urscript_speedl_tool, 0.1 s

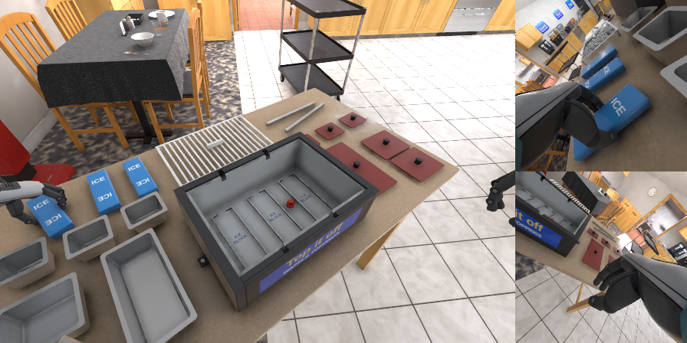R 459 376 259, 0 100 2, -33 -2 94, 20, tips 15 29 124, 24 64 125, 6 64 125. L -565 553 379, 2 100 2, -63 3 -78, 49, tips 15 -15 124, 21 -78 125, 4 -79 125. Base. Head 16 46. Camera 560, 0 72 69, 100 0 0

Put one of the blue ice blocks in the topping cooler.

speedl(in_tool([0.000, 0.000, 0.000, 0.00, 0.00, 0.00]), a=5) # right
rq_move(200) # right
set_thumb([0.000, 0.000, 0.000]) # right
set_index([0.000, 0.000, 0.000]) # right
set_middle([0.000, 0.000, 0.000]) # right
speedl(in_tool([0.008, -0.011, -0.148, 0.00, 0.00, 0.00]), a=5) # left
rq_move(165) # left
set_thumb([0.000, 0.000, 0.000]) # left
set_index([0.000, 0.000, 0.000]) # left
set_middle([0.000, 0.000, 0.000]) # left
set_base([0.000, 0.000, 0.00])
set_head([0.00, 0.00])
